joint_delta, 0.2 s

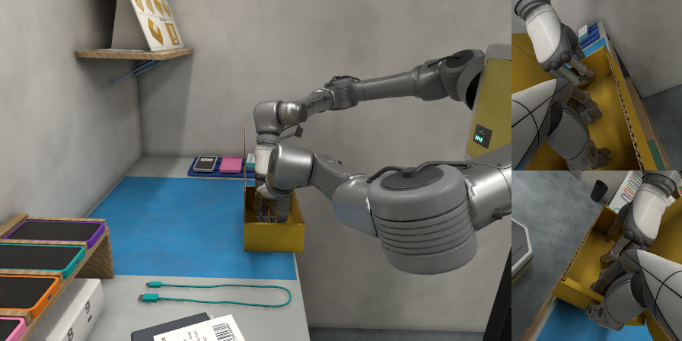R joints 53 59 -59 111 86 -65 -28, 582 -206 893, 0 -20 -98, 8 98 -20, 4, tips 16 37 134, 25 56 135, 6 59 134, -11 61 130. L joints 66 34 -80 106 60 -45 16, 576 -68 875, 0 0 -100, -28 96 0, 48, tips 13 -19 133, 25 -83 135, 6 -83 135, -11 -84 131. Torso joints 746. Base. Camera 633 732 1316, -1 -94 -34, -100 0 3

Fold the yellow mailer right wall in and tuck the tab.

R501498499497499498500496t503529488i497486494m500495498r500498499 L501500500498503501498500t499500500i500500500m500500501r500500500
